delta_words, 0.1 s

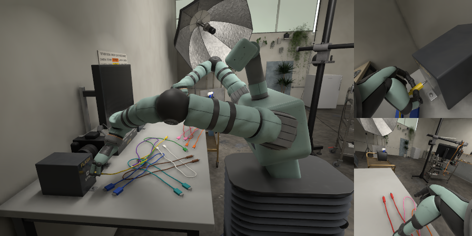R 53 278 1189, -24 87 44, 88 0 48, 61, tips 13 -11 103, 13 89 104, 5 36 63. L -284 366 581, -30 95 4, 11 0 99, 1, tips 17 -28 90, 18 -46 92, 5 -38 53. Base. Camera 423, -1 27 96, 100 2 0

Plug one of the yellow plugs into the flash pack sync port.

R right 0t500500500i500500500m500500500 L left 4 near 1 close 1t501489494i500510493m500500500 B500500500
